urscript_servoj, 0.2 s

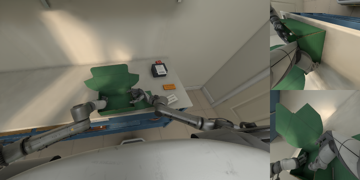R joints 8 40 -55 113 45 -1 76, 468 -18 881, -10 99 -9, 99 9 -10, 51, tips 11 5 134, 18 98 136, 7 47 79, -11 44 70. L joints 14 55 -65 124 -7 -46 -28, 497 206 832, 80 24 -55, -1 92 39, 8, tips 17 -42 132, 24 -69 135, 7 -64 135, -11 -64 131. Torso joints 792. Base. Head -8 56. Camera 120 -10 1479, 55 -8 -83, -14 -99 0
servoj([0.1453, 0.7025, -0.9514, 1.9663, 0.7883, -0.0153, 1.3221]) # right
rq_move(129) # right
set_thumb([0.011, 0.005, 0.134]) # right
set_index([0.018, 0.098, 0.136]) # right
set_middle([0.007, 0.047, 0.079]) # right
set_ring([-0.011, 0.044, 0.070]) # right
servoj([0.2375, 0.9621, -1.1268, 2.1706, -0.1272, -0.7985, -0.4873]) # left
rq_move(234) # left
set_thumb([0.017, -0.042, 0.132]) # left
set_index([0.024, -0.069, 0.135]) # left
set_middle([0.007, -0.064, 0.135]) # left
set_ring([-0.011, -0.064, 0.131]) # left
set_torso([0.792])
set_base([0.000, 0.000, 0.0000])
set_head([-0.1397, 0.9791])

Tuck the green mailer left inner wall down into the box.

servoj([0.1505, 0.7046, -0.9600, 1.9579, 0.7943, -0.0065, 1.3225]) # right
rq_move(122) # right
set_thumb([0.011, 0.003, 0.133]) # right
set_index([0.016, 0.099, 0.136]) # right
servoj([0.1680, 0.8948, -1.1042, 2.1014, -0.3077, -0.8035, -0.4667]) # left
rq_move(254) # left
set_thumb([0.017, -0.048, 0.130]) # left
set_index([0.024, -0.061, 0.133]) # left
set_middle([0.007, -0.059, 0.133]) # left
set_torso([0.790])
set_base([0.000, 0.000, -0.0003])
set_head([-0.1398, 0.9762])
